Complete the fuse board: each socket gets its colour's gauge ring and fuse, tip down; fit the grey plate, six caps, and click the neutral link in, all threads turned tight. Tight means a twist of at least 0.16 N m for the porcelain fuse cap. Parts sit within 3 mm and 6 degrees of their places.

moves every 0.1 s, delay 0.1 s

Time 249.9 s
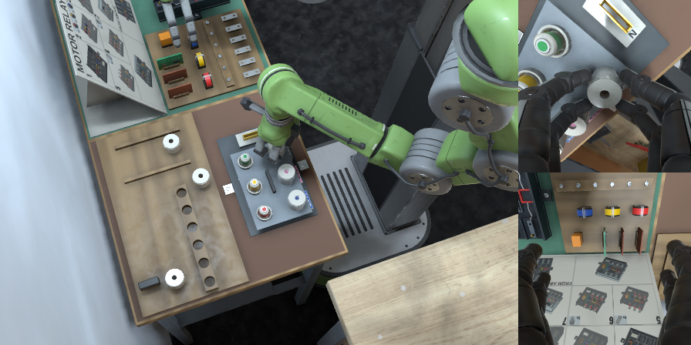C568 R453760451500600500533500406126t518426647i518574647m482574647r482426647e526723448 L510795386500600499545501590028t519522646i518478646m482478646r482522646e578739352

L501499500500450500500t499502501r500502501
L501499500500445500500
L501500500500443501500
L501500500500443501500m500499501
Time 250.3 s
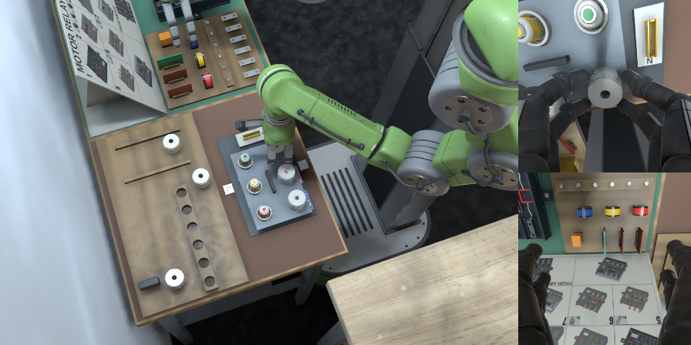C568 R453760451500600500533500406126t518426647i518574647m482574647r482426647e526723448 L509795386500600500468500595031t519524647i518477646m482477646r482523647e578742353

L501499500500443500500
L501499500500443500500
L501500500500443500500
L501500500500443500500
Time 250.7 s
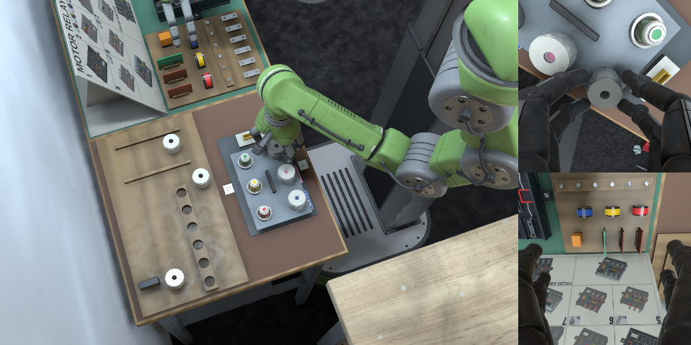C568 R453760451500600500533500406126t518426647i518574647m482574647r482426647e526723448 L510795386500600500408500539031t518524647i518476646m482476647r482523647e578745353

L501500500500443500500
L501500500499443500500
L501499500500443500500
L501499500500443501500
